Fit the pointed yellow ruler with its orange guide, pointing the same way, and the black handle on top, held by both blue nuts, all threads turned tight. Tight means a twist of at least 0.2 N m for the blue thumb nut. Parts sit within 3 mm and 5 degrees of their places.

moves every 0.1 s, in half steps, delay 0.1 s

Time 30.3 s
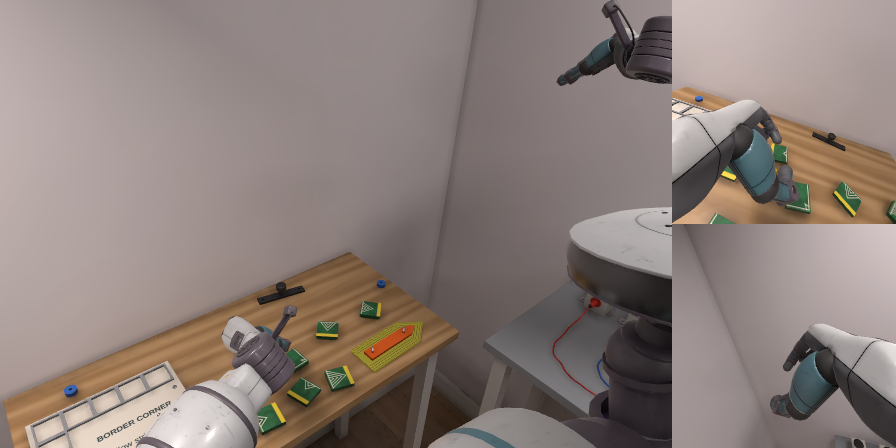C531 R624556499464560571574473561030t521523653i522593654m509554593e726560399 L465693446529568567592499460026t524474633i525409635m508446593e429663293

L485498496503478500500e507518511
hold
hold
hold
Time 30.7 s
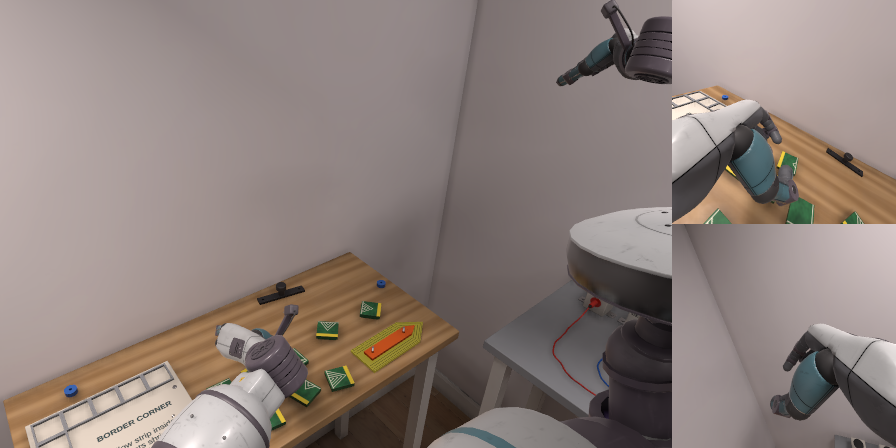C531 R624556499464560571574473561030t521523653i522593654m509554593e726559399 L461693444518566573597499477026t524474633i525409635m508446593e431667294

hold
hold
L500502500
hold
L500502500
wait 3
R502502501
R503504505499500502500
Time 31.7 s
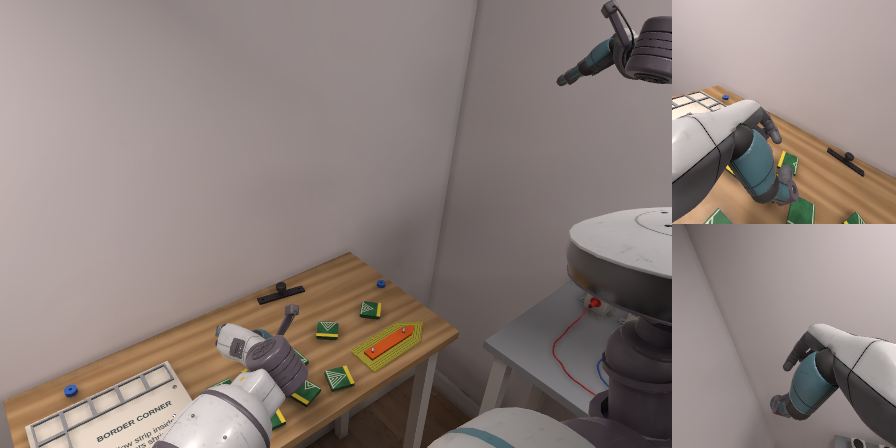C531 R624556499464560571574473561030t521523653i522593654m509554593e726559399 L461693445518566573597500477026t524474633i525409635m508446593e431667294

R508508509499500504500
R512510514499500504500
R515514517501500506500
R517518521499500507500
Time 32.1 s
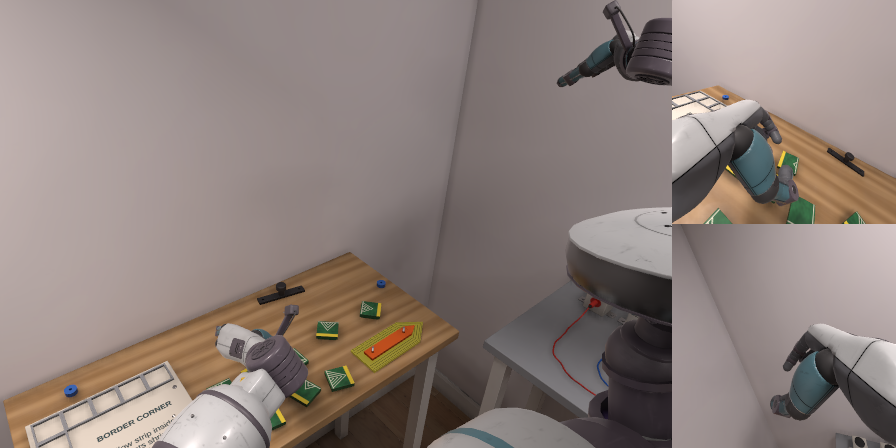C531 R626558500462560571575475561030t521523653i522593654m509554593e727562400 L461693444518566573597500477026t524474633i525409635m508446593e431667294

R517522524498500509500e514532508
R519526528497500510500e514534508
R520530529497500510500e516542512
R521534532498500512500e516552515
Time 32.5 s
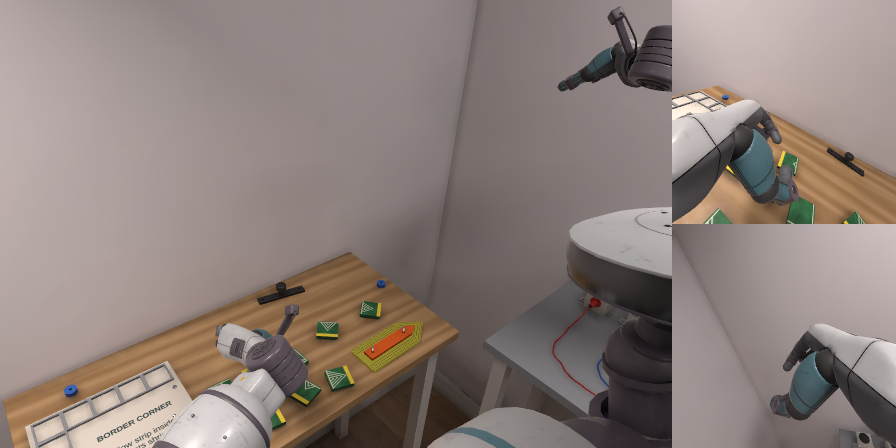C531 R629562505459558570576480562030t521523653i522593654m509554593e730569402 L461693445518566573597500477026t524474633i525409635m508446593e431667294

R521538535497498513500e516560518
R519546538497498513500e515564520
R517546539499498514500e515566520
R513556541496498515500
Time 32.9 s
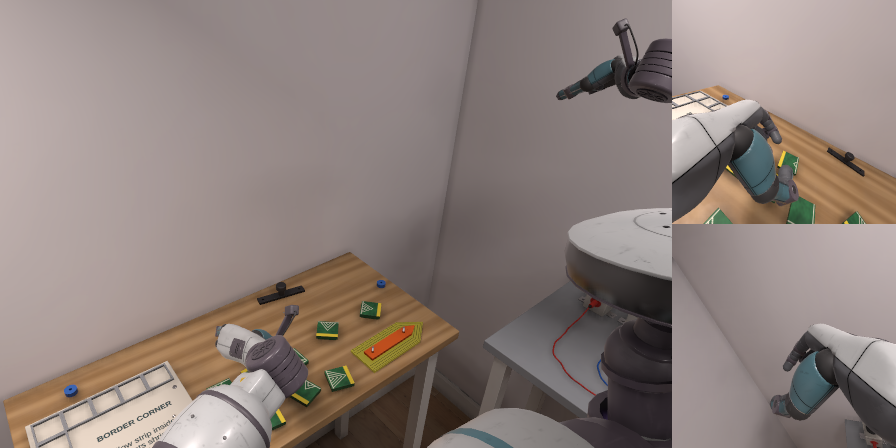C531 R633569512453556568577488563030t521523653i522593654m509554593e733581406 L461693445518566573597500477026t524474633i525409635m508446593e431667294

R509560540495498516500
R505566542495498516500e503578528 L500502500
R496570543498496516500e502582527
R491574544498496516500
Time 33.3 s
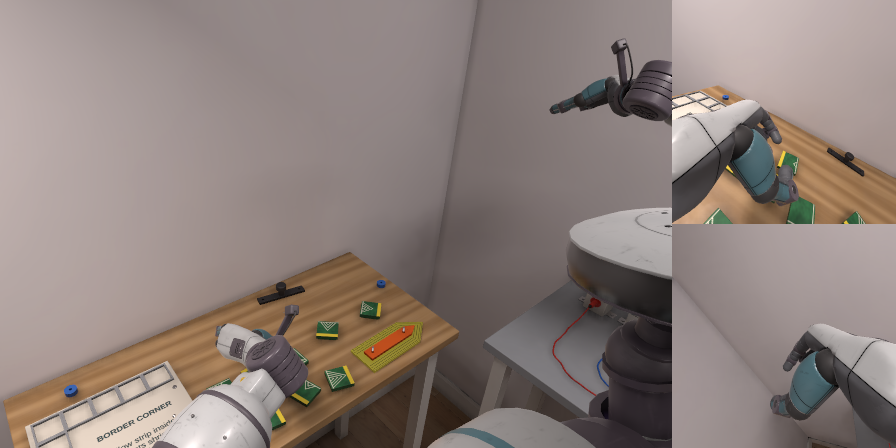C531 R635582521445552566576499565030t521523653i522593654m509554593e734596411 L461693444518566573597500477026t524474633i525409635m508446593e431667294

R482578542496496518500
R475582541495494516500e487590533
R464584538495492516500e481592533
R454586535495492516500e474594536
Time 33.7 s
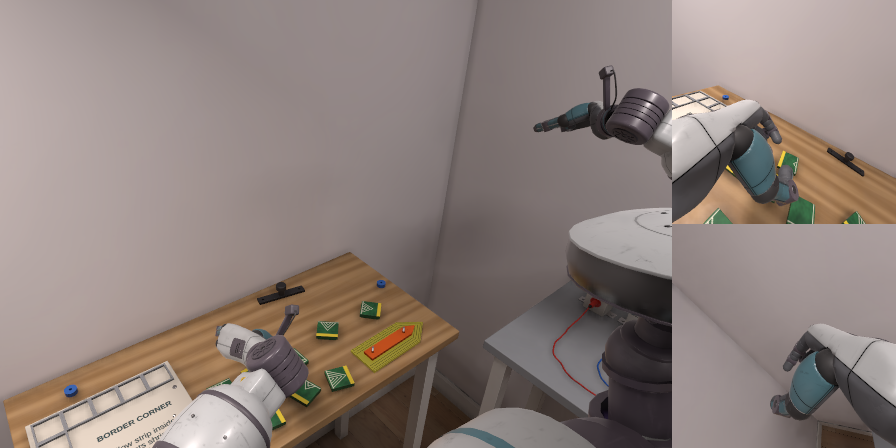C531 R632597530437547562573509567030t521523653i522593654m509554593e733614418 L461693445518566573597500477026t524474633i525409635m508446593e431667295

R444578532496492518500e469590536
R434588529495490516500e460592537
R425594527496490515500e456594536
R419584525497490513500e451586535
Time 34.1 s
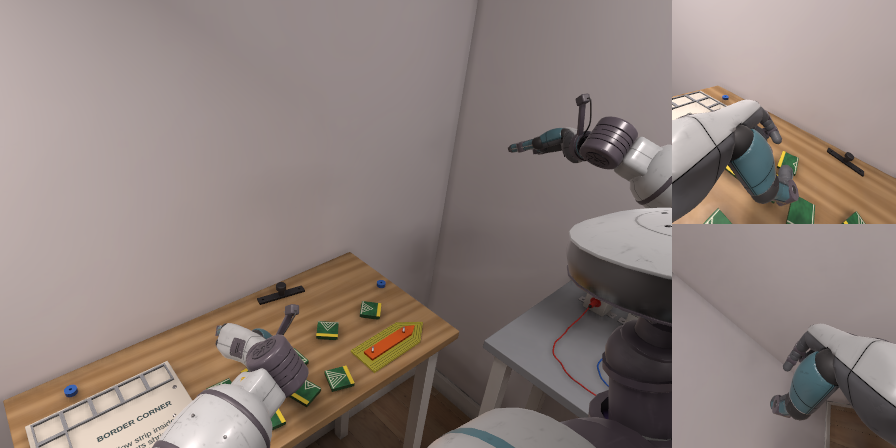C531 R620615536428542556567521571030t521523653i522593654m509554593e726634425 L462694444518567573597499477026t524474633i525409635m508446593e431667295

R413594520496492512500e444586535
R407596518494492511500e439584535
R403600512495494506500e434578535
R400608510494494501500e428576532
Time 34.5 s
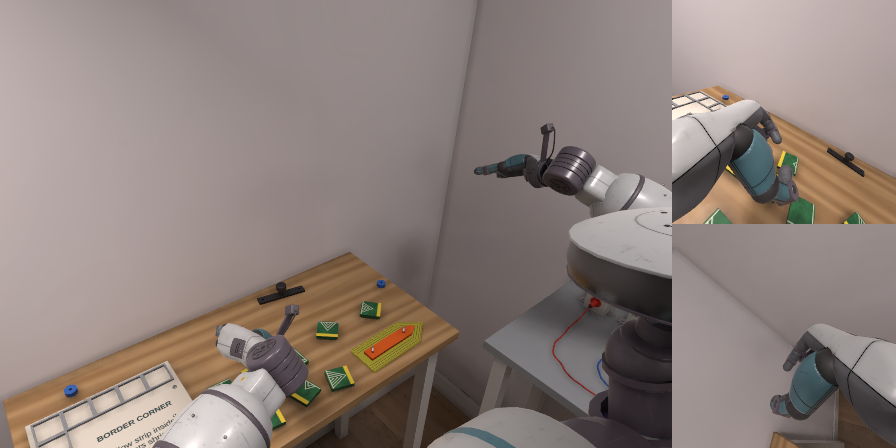C531 R602633541421536550560528575030t522523653i522593654m509554593e715651433 L461693445517566573597500477026t524474633i525409635m508446593e431667295

R395610506494496498500e424572531
R395612503494496495500e421566529
R393618497495496491500e418564526
R392610488496498489500e417558524
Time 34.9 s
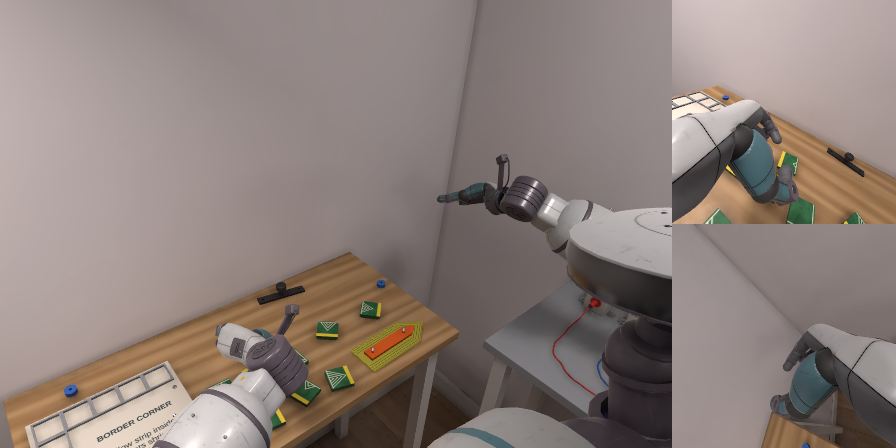C531 R581657543420540545558531576030t522523653i522593654m509554593e699666440 L461693445517566573597500477026t524474633i525409635m508446593e431667295

R390606481497498488500e416552522
R389600476500496487500e415548520
R391590470501494486500e415542517
R392582463502494484500e418538514
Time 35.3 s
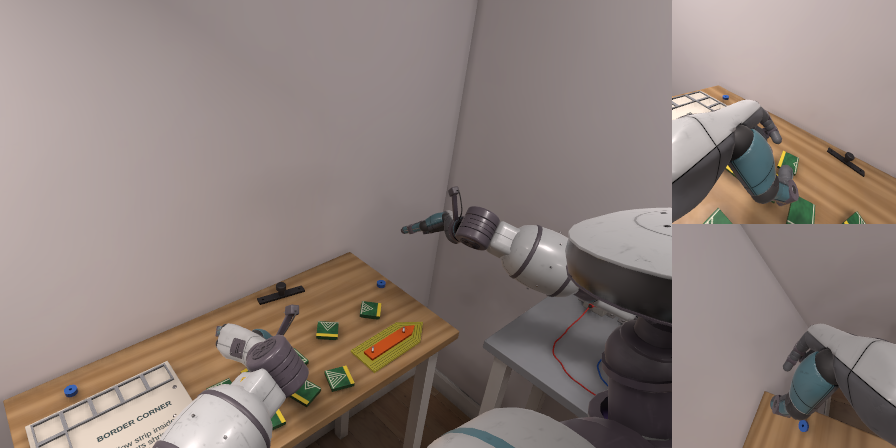C531 R558679540422547542558528577030t522523653i522593654m509554593e682677444 L461693445517566573597500477026t524474633i525409635m508446593e431667295

R394572459504494485500e418532514
R397564456506494487500e422528512
R402558456506492489500e425524507
R406548454506492489500e429520505
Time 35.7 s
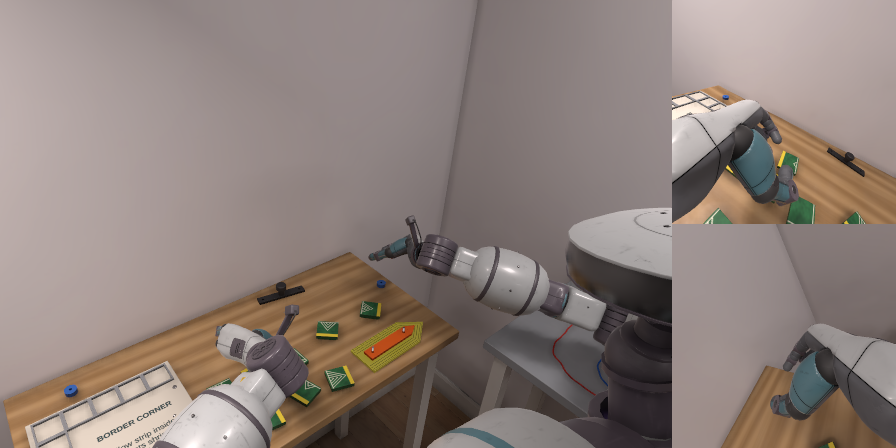C531 R536695531426554540557519580030t522523653i522593654m509554593e665684447 L461693445517566573597500477026t524474633i525409635m508446593e431667295

R414542454506492489500e432516505
R419536454507494491500e438514504
R427528457509494492500e443512504
R434526458508494493500e449510500
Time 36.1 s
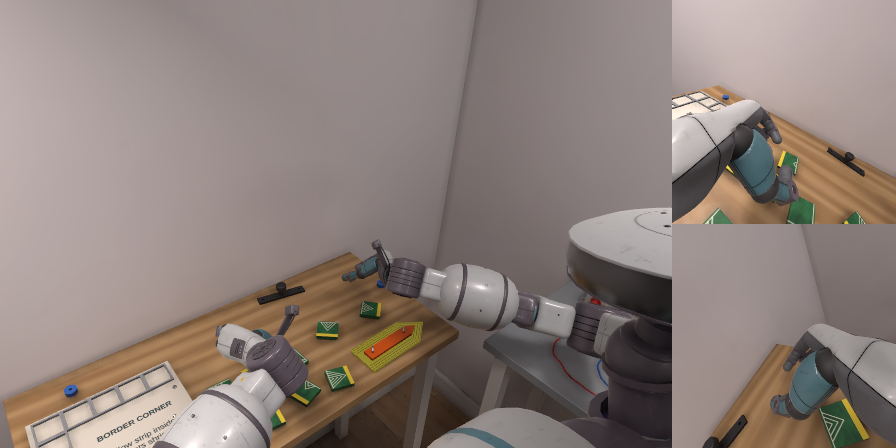C531 R518704522428558539554511583030t522523653i522593654m509554593e651688448 L461693445518566573597500477026t524474633i525409635m508446593e431667295

R442522464508494493500e454508500
R451514469507494495500e460504499
R457512471504494495500e467504499
R466510475504496495500e472504500
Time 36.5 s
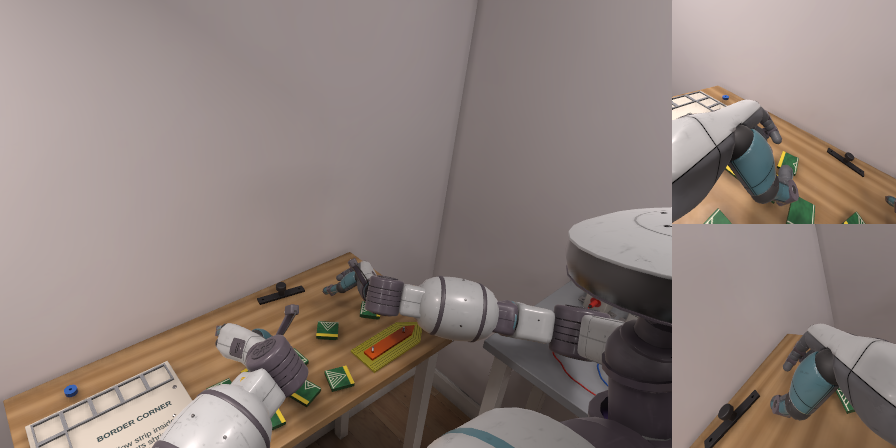C531 R505709515430559539551504586030t522523653i522593654m509554593e641689448 L461693445518566573597500477026t524474633i525409635m508446593e431667295

R474508482505498497500e477502500
R483506486504498498500
R488500493
hold
